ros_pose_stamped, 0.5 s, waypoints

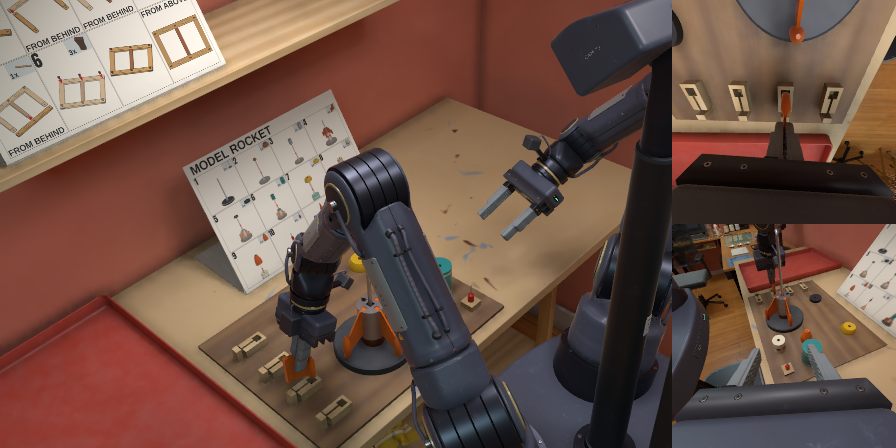R 374 -256 199, 26 80 -53, 95 -31 0, 66. L 470 179 92, 2 30 -95, -100 7 0, 2. Base. Camera -367 759 1167, 61 -51 -61, -69 -72 -8
right_pose: {position: {x: 0.3741, y: -0.2565, z: 0.1988}, orientation: {x: -0.708, y: -0.516, z: -0.391, w: 0.284}}
right_gripper: {position: 0.0662}
left_pose: {position: {x: 0.4697, y: 0.1791, z: 0.0921}, orientation: {x: -0.675, y: 0.722, z: 0.105, w: 0.111}}
left_gripper: {position: 0.0023}
base: {forward: 0.0000, left: 0.0000, turn_left: 0.000}

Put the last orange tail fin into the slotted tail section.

right_pose: {position: {x: 0.3743, y: -0.2565, z: 0.1990}, orientation: {x: -0.708, y: -0.516, z: -0.391, w: 0.284}}
left_pose: {position: {x: 0.4808, y: 0.1556, z: 0.1063}, orientation: {x: -0.426, y: 0.893, z: 0.070, w: 0.129}}
left_gripper: {position: 0.0000}
base: {forward: 0.0001, left: -0.0001, turn_left: 0.000}
